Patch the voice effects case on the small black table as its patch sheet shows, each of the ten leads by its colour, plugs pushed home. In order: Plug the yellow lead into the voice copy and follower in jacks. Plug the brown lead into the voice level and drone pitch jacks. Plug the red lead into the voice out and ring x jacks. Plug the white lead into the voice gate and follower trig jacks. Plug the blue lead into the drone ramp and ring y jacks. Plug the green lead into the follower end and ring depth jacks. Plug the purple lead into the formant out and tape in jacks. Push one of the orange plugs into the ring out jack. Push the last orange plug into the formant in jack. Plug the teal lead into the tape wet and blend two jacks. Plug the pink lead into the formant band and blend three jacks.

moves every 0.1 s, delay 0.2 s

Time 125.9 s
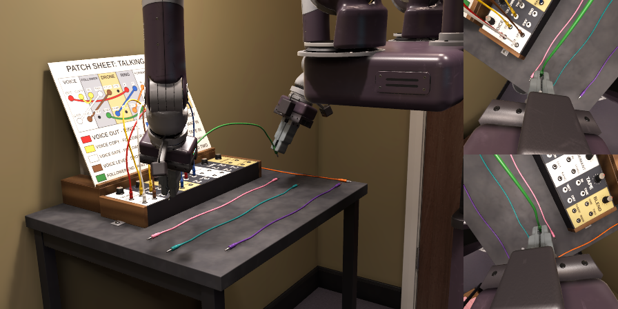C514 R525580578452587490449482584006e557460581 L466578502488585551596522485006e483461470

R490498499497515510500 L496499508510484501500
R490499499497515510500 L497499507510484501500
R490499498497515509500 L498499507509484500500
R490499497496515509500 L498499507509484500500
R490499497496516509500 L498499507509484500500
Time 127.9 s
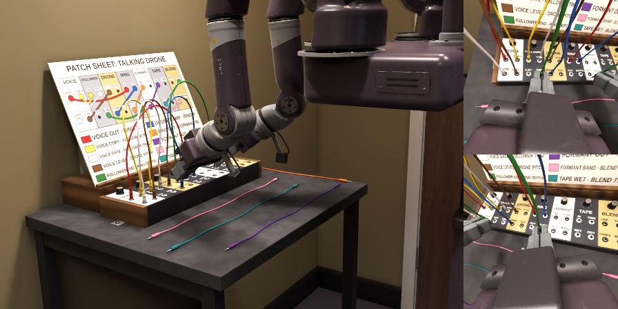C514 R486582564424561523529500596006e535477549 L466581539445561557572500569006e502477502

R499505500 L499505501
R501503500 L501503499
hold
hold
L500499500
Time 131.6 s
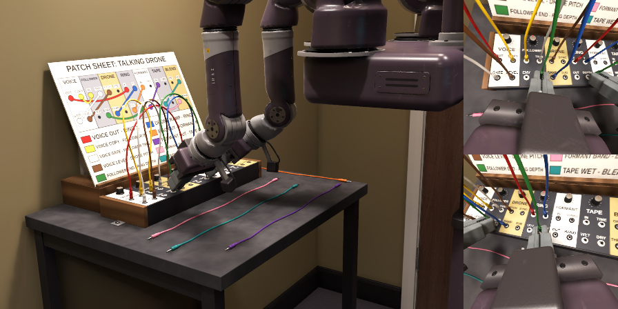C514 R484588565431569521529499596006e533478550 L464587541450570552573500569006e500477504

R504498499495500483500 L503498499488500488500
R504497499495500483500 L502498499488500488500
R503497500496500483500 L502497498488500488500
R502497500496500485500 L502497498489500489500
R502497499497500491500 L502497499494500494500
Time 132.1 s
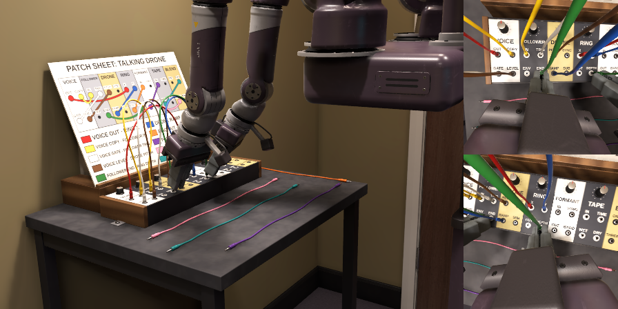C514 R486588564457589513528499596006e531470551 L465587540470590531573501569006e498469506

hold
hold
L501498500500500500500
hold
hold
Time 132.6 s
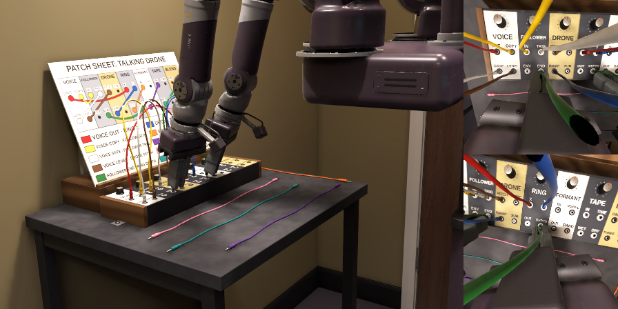C514 R486588564467594510528500596006e530469551 L465586539477594524573500569006e497468507

hold
R501499499501500501500 L501499499502500502500
R501500499501500503500 L502500499503500503500
R501503499500500502500 L502503499
R501507499499500499500 L502507499499500499500
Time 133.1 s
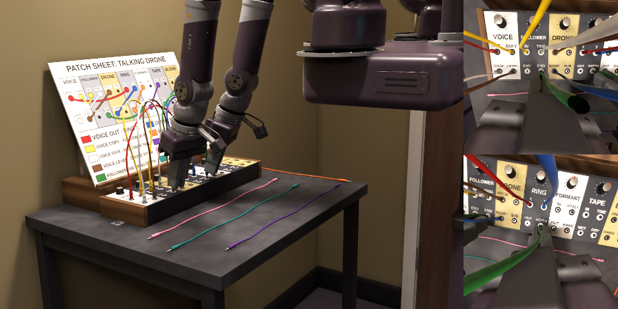C514 R486588564465593511528499596006e530469551 L465586539475593526573500569006e497468506

R502510499499500497500 L502509499498500498500
R502511499 L502510498498500498500
R503512499500500499500 L502510498499500499500
R504511499500500501500 L503508497501500500500
R504508498499500500500
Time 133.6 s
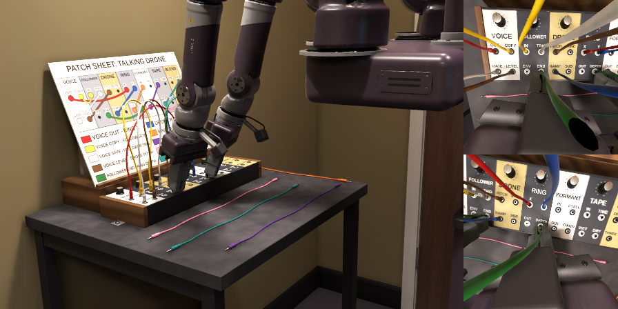C514 R486590564465593511529499596006e530471551 L465588539474593526573501569006e497470507

R503507498499500496500 L503506498498500498500
R503503499 L502503498497500497500
R502500499 L502500499
R502499499
L502500499
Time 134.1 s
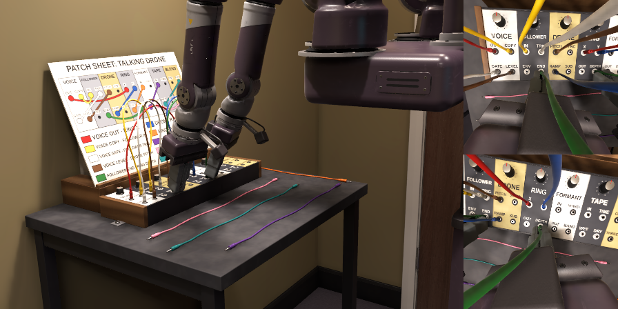C514 R486590564466593511529499596006e530471551 L465588539475593526573500569006e497470506

hold
hold
hold
hold
hold
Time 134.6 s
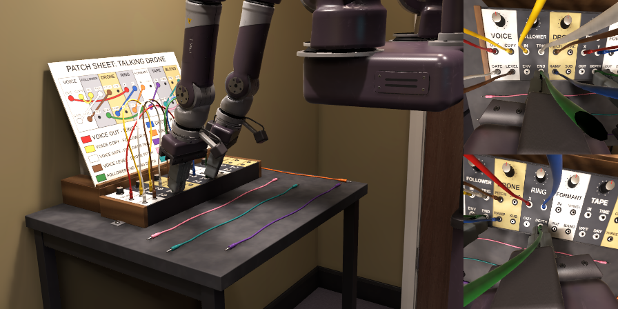C514 R486590564466593511529499596006e530471551 L465588539475593526573500569006e497470506

R502499499499500500510 L502500499499500500510
R502499499499500500509 L502500499499500500509
hold
hold
L500499499
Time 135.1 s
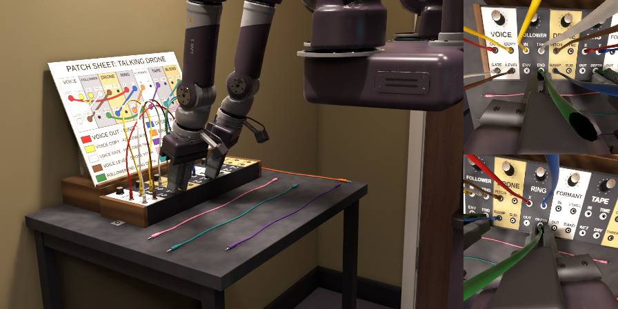C514 R486590564466593510529500596015e530471551 L466588539475593525573501569015e497470507

R503498499 L501498498
R507496498 L505495496
R516489495 L512488489
R525482493 L517482483
R525480493 L517480482
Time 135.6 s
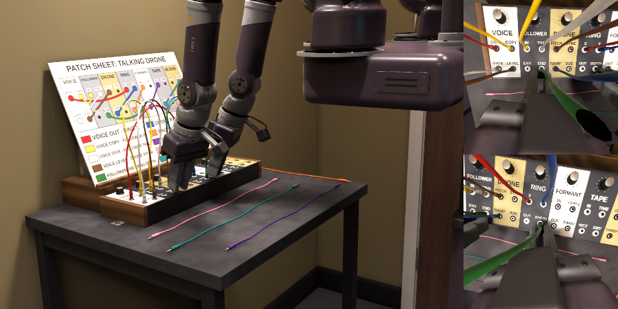C514 R489588563466593510529500596015e532468551 L468586537475593525573501569015e498467505

R520483494 L514483486
R512491497 L508490492
hold
hold
hold
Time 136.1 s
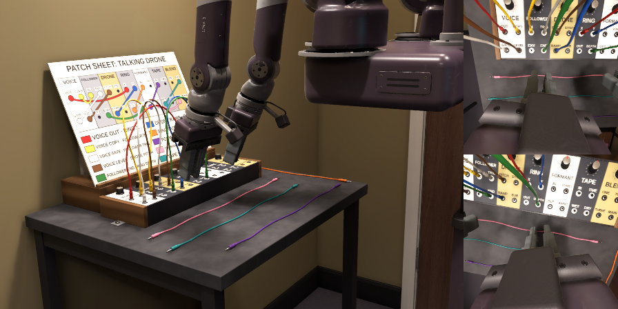C514 R498581561466593510529500596015e536460550 L473579531475593526573501569015e501459502

R504499500501498499525 L502499498499502499525
R508499500501496497500 L504499495498504499500
R513499502500494495500 L505500491497507498500
R518500505500491493500 L506501488495511497500
R522501506500488491500 L507501486493514496500
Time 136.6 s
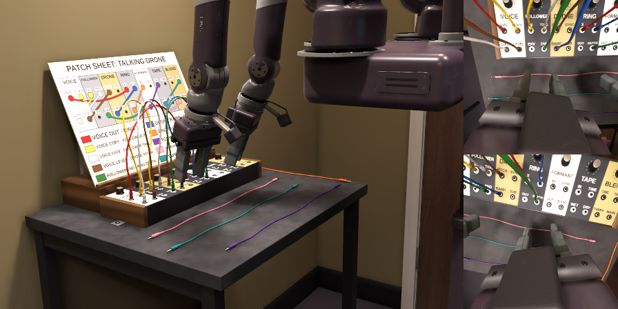C514 R500581561469595509523498597040e536459551 L474579529478595524577501564040e501459501

R524501507500487490500 L508501484491515495500
R525501507501487490500 L508501483490515496500
R526501506502486490500 L508501483490515497500
R527501506503486489500 L509501483490516498500
R526500506504487489500 L509501483490516498500
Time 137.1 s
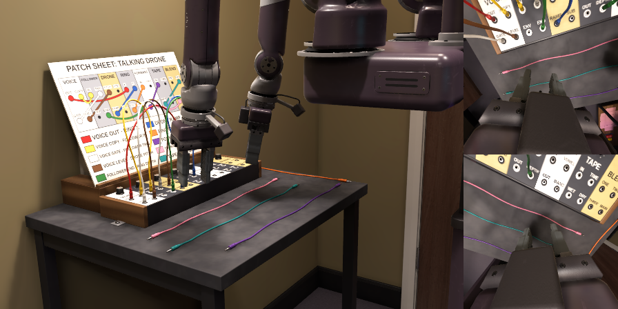C514 R513582565485599504498496600040e538457556 L478580520490599512592504540040e496456502

R525500506504487489500 L509501483490515498500
R524500506504488489500 L508501483489515499500
R523501506504488489500 L507501485488514499500
R522500506504488488500 L508501485488514499500
R522500506504488488500 L508501485488514499500
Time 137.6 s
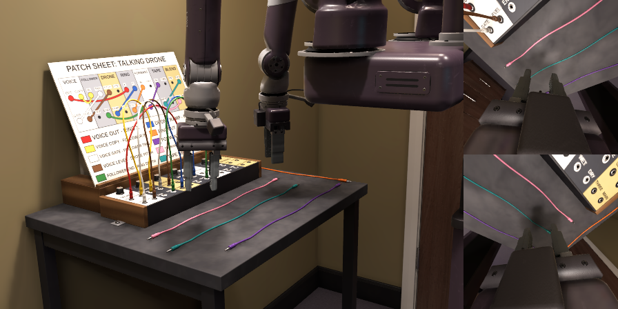C514 R527582568504600509472493596040e543458555 L482581511494600494599506511040e497457503

R522500505504488488500 L507501485487514500500
R522500505505488488500 L508501485487514500500
R522501505506488488500 L508500486488514500500
R522501504506488488500 L508500486488514501500
R522501504506488489500 L507501485488514502500
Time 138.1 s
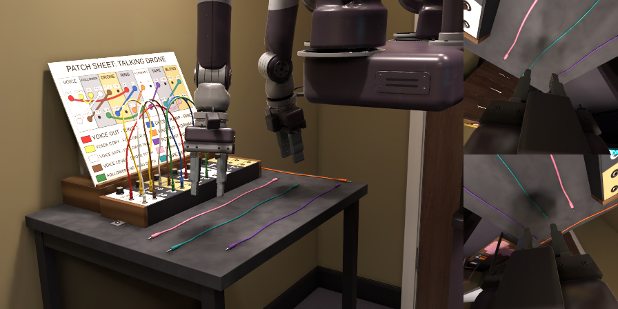C514 R539583571523595520449495586040e542460553 L485582503490596473598505482040e501460508

R523503505506488490500 L508502484488514502500
R525505506506488490500 L509505483488514502500
R529510506507488490500 L511510481488515503500
R532516507507488491500 L512515479489515504500
R532518507507490493500 L512518478491513504500
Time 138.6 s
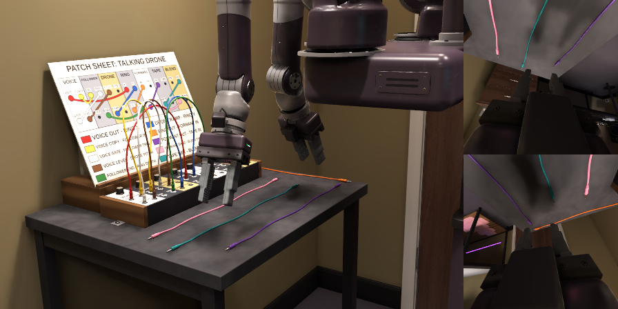C514 R552586574535586536430499571040e543467549 L490585495476587456589502455040e509467513

R530517505506491494500 L512518480492511503500
R522513503504493496500 L509513485495508503500
R513508501503496498500 L506507491498505502500
R506503500 L503503495499502501500
hold
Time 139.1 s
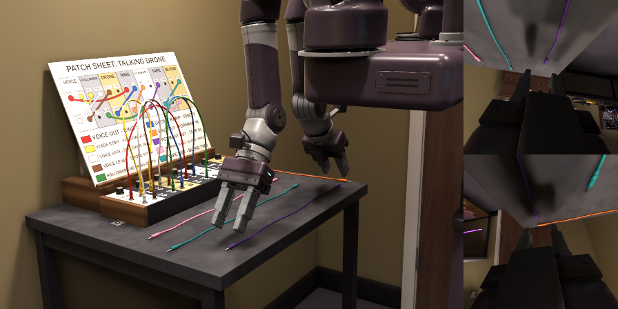C514 R565594577537579549420500560040e545479547 L495593486463579452580500440040e517479515

hold
hold
hold
R501505499500499500474 L502505500500500500474
R502512500 L503511500
R501514500500499501500 L502514500
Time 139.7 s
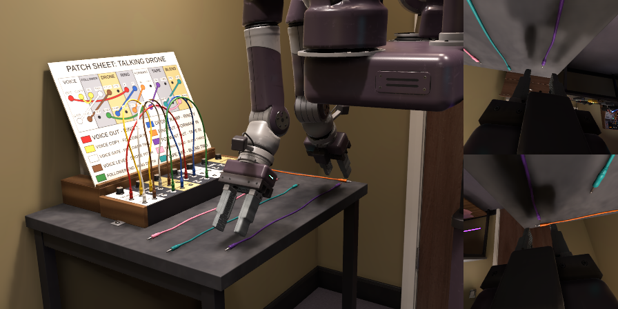C514 R566595577537578550420500559040e545480547 L495595486463579451580500439025e517481515

R501513500 L501513499
R501509499 L501509499
R501505499 L501504499
hold
L501502499
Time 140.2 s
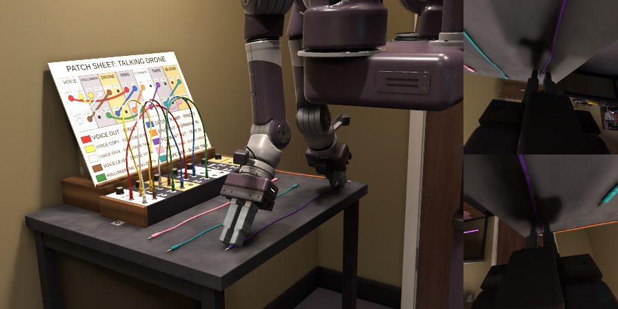C514 R566601577536579550419500559014e545486547 L495600486462579451580500439014e517486516

hold
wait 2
R500501499499500500486 L501502499500500499486
hold
R500501499500500501500
hold
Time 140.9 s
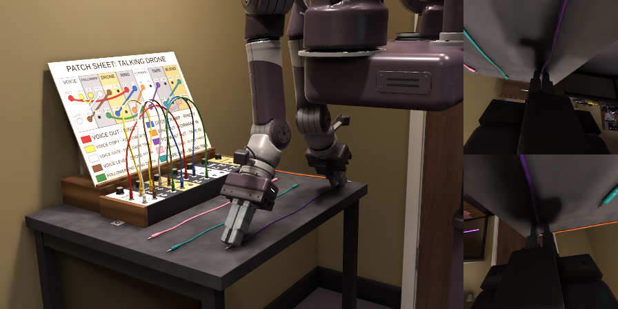C514 R566601577537579550419501559006e545486548 L495600486462579451580500439006e517486516

hold
hold
R499499500499500502500 L501499498502500499500
R499497501498500504500 L501497499504500498500
R499492502496500507500 L499491500506500498500
R497487502493500509500 L499486502509499497500
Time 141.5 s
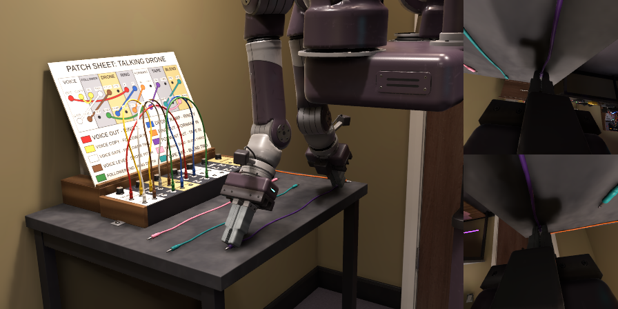C514 R566601577535580549419499559006e547485548 L495600486463580453579501439006e517485514

R496483502490500509500 L498483503511499494500
R494482504488500509500 L496482504511500492500
R491482506486500507500 L493483507511500490500
R488483507484499505500 L491484509510501488500
R485485508483498504500 L490486511509502487500
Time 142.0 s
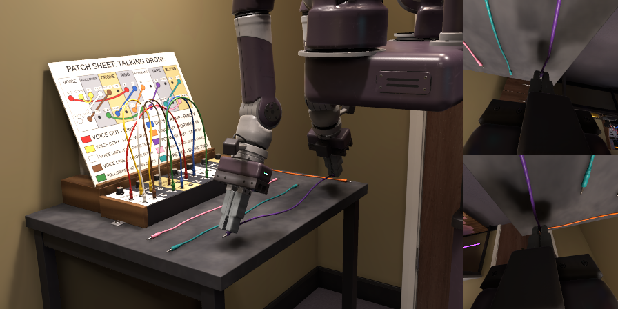C514 R563593579520592534420496559006e556469558 L494592487473591468580503440006e510469504

R483486509483497504500 L489487512508502486500
R482488509484497505500 L488488514509501487500
R481489509485499507500 L487490515510501488500
R481491509487501509500 L487491515511501490500
R481493508489502511500 L488491515511500491500
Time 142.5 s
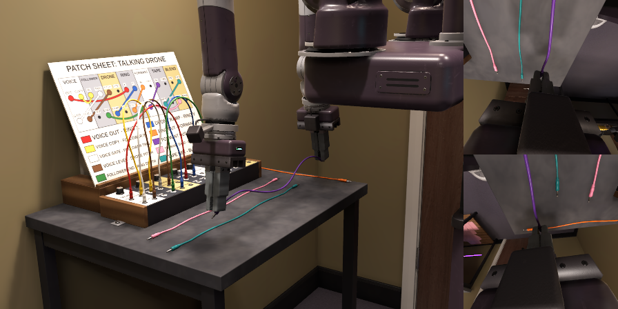C514 R554585584510599505417506556006e552458578 L487584494496599485578494437006e492458500

R482494506492505513500e510497519 L488492516512498493500
R483494505493508514500 L489495515513496495500
R485494504495509514500 L489495514514495497500
R486496504497511514500 L490495514514493498500
R487497504497512514500 L491495514514491499500
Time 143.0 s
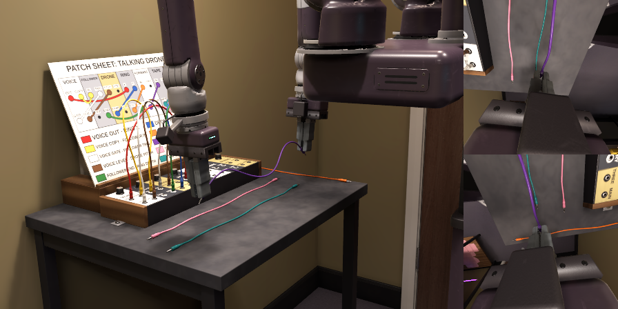C514 R543582588487598488422497562006e557455588 L481581503510599507578497438006e479455495

R487497504497513513500 L491496513513490500500
R488497503498514513500 L492497512513489501500
R490498502499514512500 L494498511512489501500
R491498501499514512500 L494498510512488501500
R491498500498515511500 L495498510511488501500
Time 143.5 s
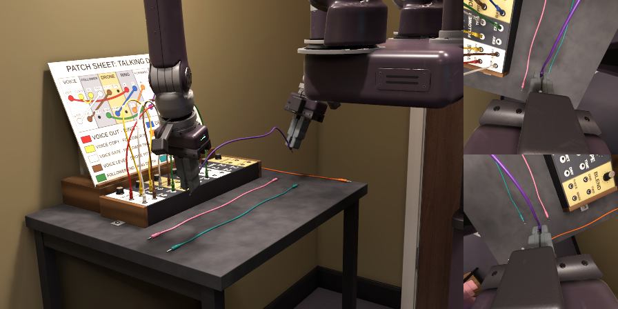C514 R536580590460591491442483580006e565459588 L476579510507594533588510454006e477456488

R491498500498515511500 L496498509511487501500
R492499500498515510500 L496498509510487501500
R492499500498515510500 L497498509510487500500
R491499499498515510500 L497498508510487500500
R492499499497516509500 L498499508510486500500
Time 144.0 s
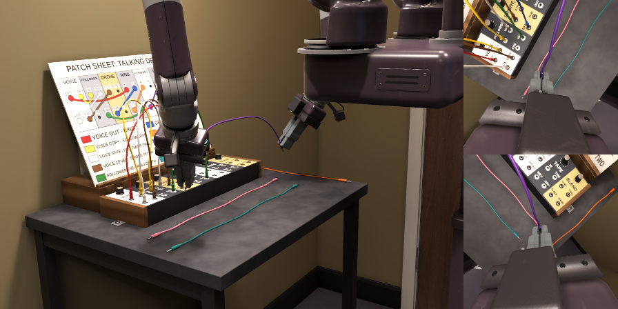C514 R531580591442581502471477593006e567464587 L473578516496586552596518479006e476460486

R493499499497516509500 L498499508509486500500
R493499498497516509500 L498499507509486499500
R493499497496516508500 L500499507509486499500
R492498497496515508500 L500499508509486498500
R493499496495515508500 L501499508509487497500
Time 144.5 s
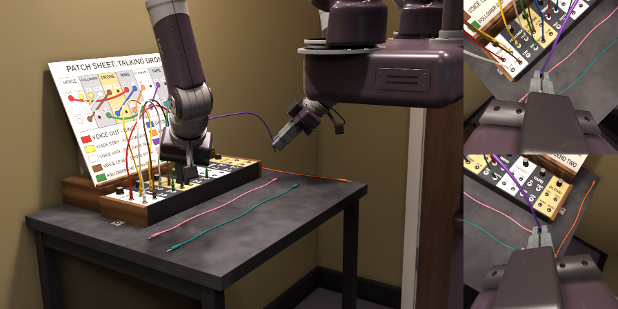C514 R526580591432571518504480598006e563470584 L471578521482576563598517508006e476467487

R493499496494515508500 L502500508509487497500
R493499495494515508500 L502500508509487497500
R490499491494514507500 L504499509509489496500
R486499487494511506500 L507499512508490496500
R479499482496508504500 L511499518506493497500
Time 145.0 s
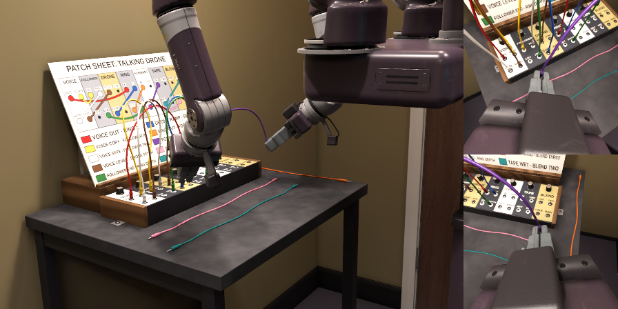C514 R522579589429563531534493594006e556474577 L472578526470566569594507534006e478473493

R473500480497505503500 L516499522504496498500
R469500485 L517499522502498499500
R466500494 L515500519501499500500
R465501504 L511499512
R465502512 L506499505
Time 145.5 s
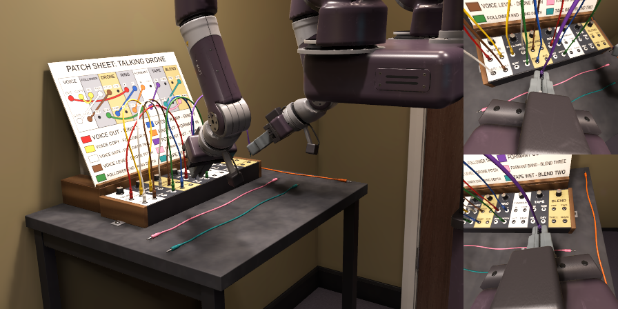C514 R507580582429561536545500589006e543475563 L479578536466562571590500543006e488476507

R470503513 L502499502
R477504511
R486505507
R493506503
R498505501
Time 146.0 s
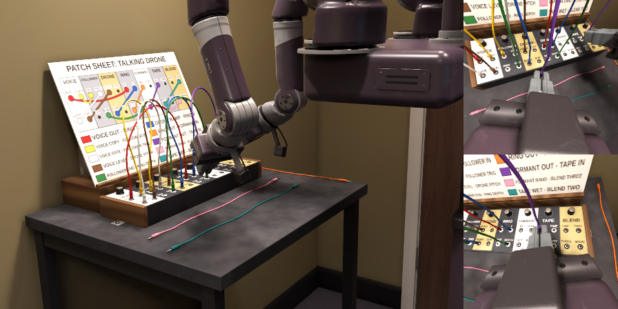C514 R491582588429561535545500590006e539478563 L481578539466562571590499544006e490476509

R501504500
hold
hold
hold
hold
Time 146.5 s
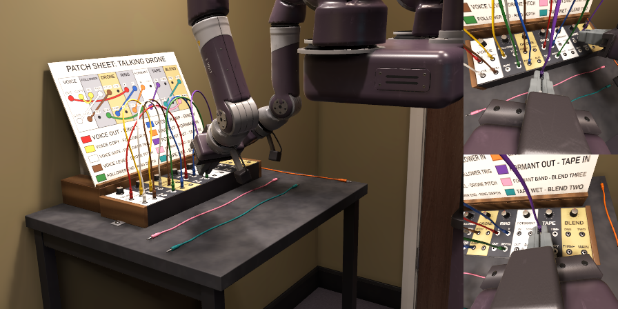C514 R490585588429561535545500590006e539480564 L481578539466562571590499544006e490476509

hold
R501503499
R500507500
R500507500
R501504500
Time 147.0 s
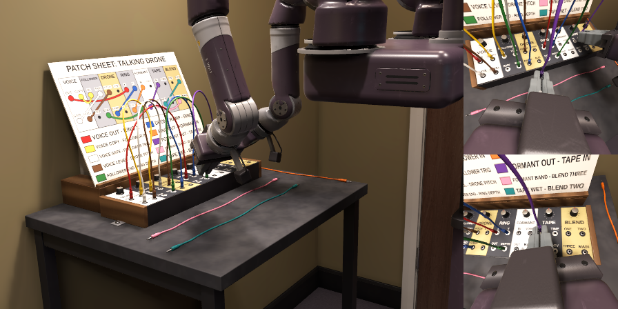C514 R490587588429561535544500590006e539482564 L481578539466562571590499544006e490476509

R501502500
hold
R500500501
R499500500
R499500498
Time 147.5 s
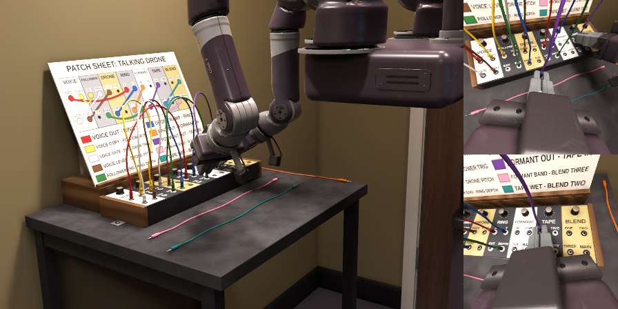C514 R489588588429561535544500590006e539484564 L481578539466561571590499544006e490476509

R500499497
R502499497
R504499497
R504500499
R504500500
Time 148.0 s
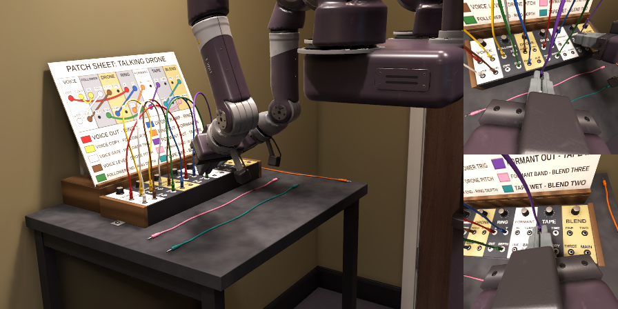C514 R489588588429561536545500589006e539484563 L481578539466562571590499543006e490476509

R503499501
R501500502
R501501501
R501502499
hold
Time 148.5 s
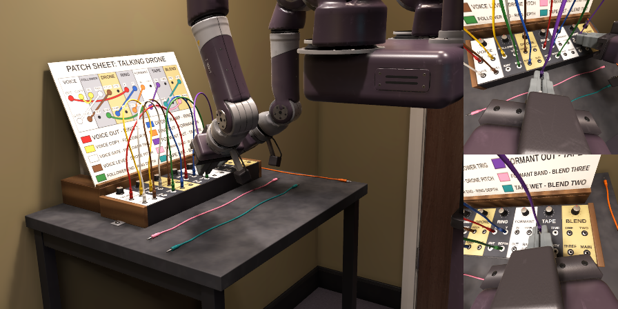C514 R489588588429561535544500590006e539484564 L481577539466561571590499544006e490476508

hold
hold
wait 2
R502501499499500498500
R503501499498500495500
R503501499496500490500
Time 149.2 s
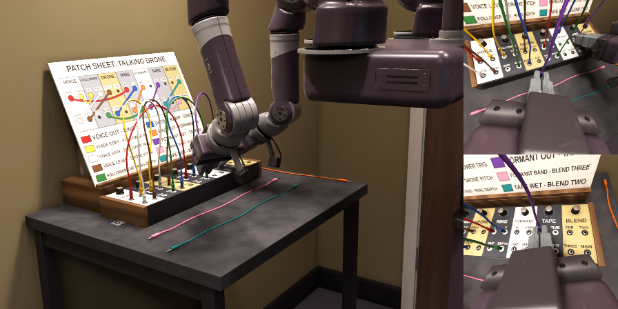C514 R489589588429562535545500590006e539484564 L481578539466562571590499544006e490476509

R504501498493500485500
R505500498492500483500
R505499498492500484500
R504498498492500484500
R504497498493500484500
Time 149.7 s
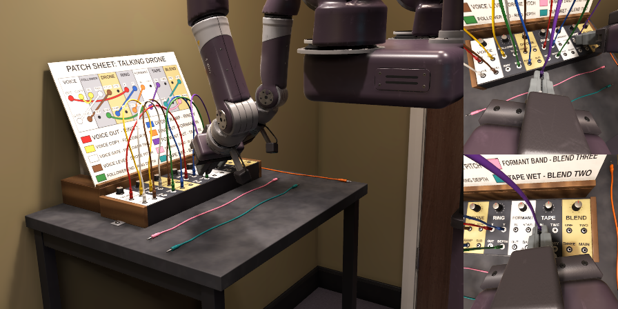C514 R490589588447581526544500590006e537475565 L481578539466562571590499544006e490476509

R503497498493500484500
R503497499493500485500
R503497499495500491500
hold
R501498500500500500500
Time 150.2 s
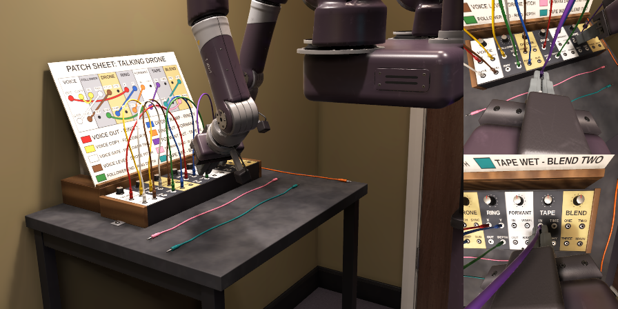C514 R491588588471594515544500590006e535470565 L481578539466562571590499544006e490476509

hold
hold
hold
hold
hold
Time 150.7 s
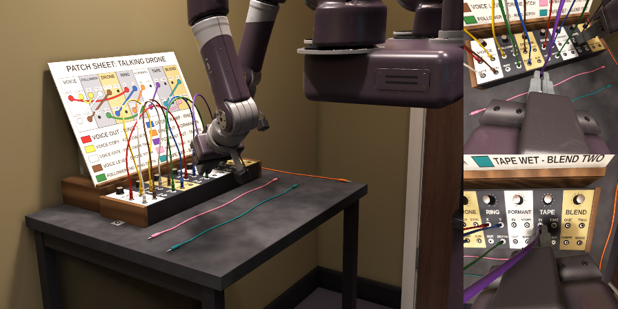C514 R491588588471595515544500590005e535470566 L481578539466562571590499544006e490476509

R501499499500500500500
hold
R501503499499500499500
R501507499499500498500
R502509499499500498500
R503511499499500498500
R503511499500500500500
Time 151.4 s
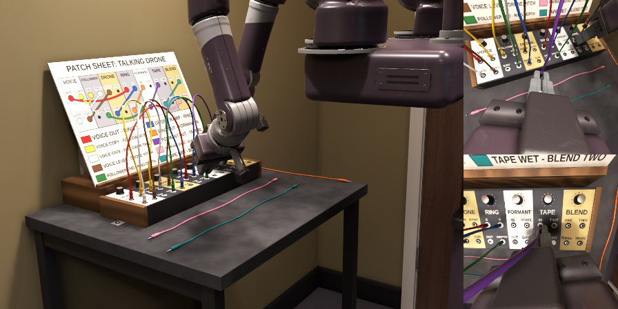C514 R491589588472595514544500590006e534471566 L481577539466561571590500543006e490476509

R504508498500500501500e502508498
hold
R503507498499500497500
R503504499
R502500499
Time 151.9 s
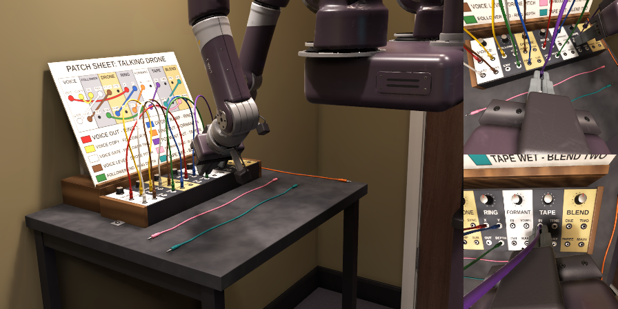C514 R491590588471594515544500590006e535473566 L481577539466561571590500544006e490476508

R502499499
Re494497503
Re493497503
Re493497504
Re493497504
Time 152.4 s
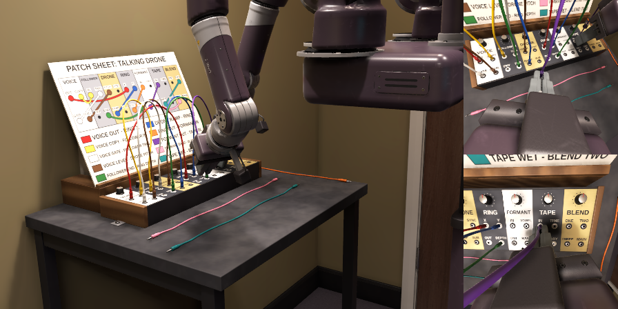C514 R491590588472595514544500590006e535472565 L481578539466562571590499544006e490476508

Re493497503
Re493497504
Re493497504
R501499499500500500510
R501499499500500500509
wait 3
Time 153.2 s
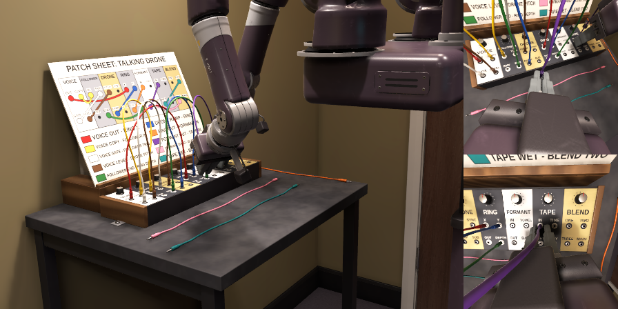C514 R491590587472595514544500590015e535472565 L481577539466562571590499543006e490476508

R502499499
R504498498 L501499500
R510495495 L504499504
R517492491 L507499509
R526487487 L512499519
R534484485 L516500528
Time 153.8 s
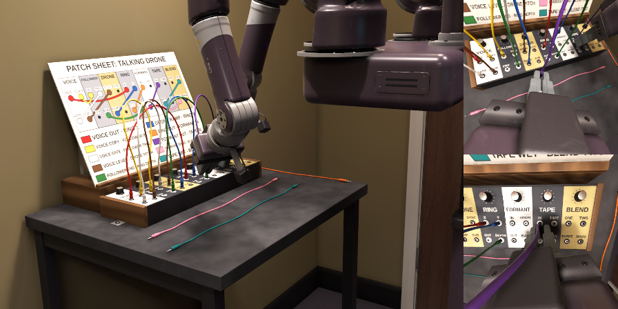C514 R494589586472595514544500590015e536469565 L482578540466562571590499543006e492475511

R538484488 L517500535
R538486496 L516500538
R535489509499500499500 L508501538
R531492519 L499503535500500501500
R522495519 L493505528
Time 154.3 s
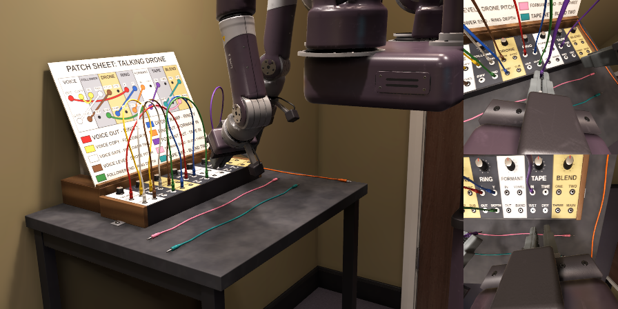C514 R512581581472595514544500590015e545458566 L489578558466561571590499544006e508475523

R514497513 L492507520
R507499506 L494507511
R502499501 L497506504
L499505500
L500503499
